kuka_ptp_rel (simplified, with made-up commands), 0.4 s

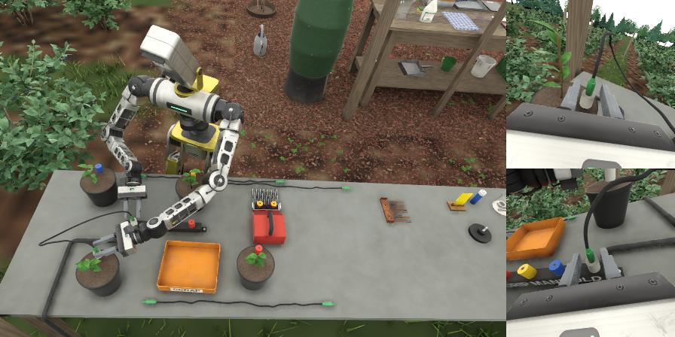R joints 27 27 -54 110 -4 -45 45, 517 -20 81, 83 43 -37, 45 -89 -1, 36. L joints 63 11 -54 44 120 -24 -72, 724 2 182, 67 -73 -14, -74 -67 0, 36. Torso joints 417. Base. Camera 1066 605 1295, -63 -16 -76, -35 93 9

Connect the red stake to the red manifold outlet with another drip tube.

R: PTP_REL {A1 -0.30, A2 0.51, A3 0.15, A4 1.18, A5 0.06, A6 -0.59, A7 -0.01}
L: PTP_REL {A1 -0.54, A2 1.67, A3 -0.75, A4 2.57, A5 -0.46, A6 0.65, A7 1.58}
